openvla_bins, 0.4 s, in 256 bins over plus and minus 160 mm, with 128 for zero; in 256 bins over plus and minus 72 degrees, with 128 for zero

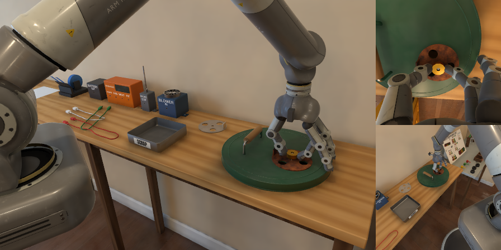R 297 74 800, 8 89 44, 84 18 -52, 25, tips 0 -26 175, 30 97 175, 0 23 178, -30 100 174. Camera 1379, -8 -89 -44

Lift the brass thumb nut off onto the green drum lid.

128 128 128 121 51 90 18 128 128 128 128 128 128 128 128 128 128 125 129
